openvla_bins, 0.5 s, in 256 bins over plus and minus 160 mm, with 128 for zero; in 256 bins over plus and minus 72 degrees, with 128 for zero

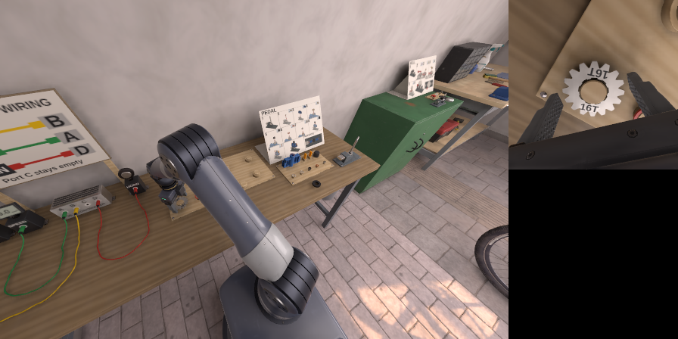R -340 148 772, 0 69 72, 17 -71 68, 82. Base. Camera 688, 0 -69 -72

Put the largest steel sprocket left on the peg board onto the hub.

128 128 128 128 128 128 140 128 128 128
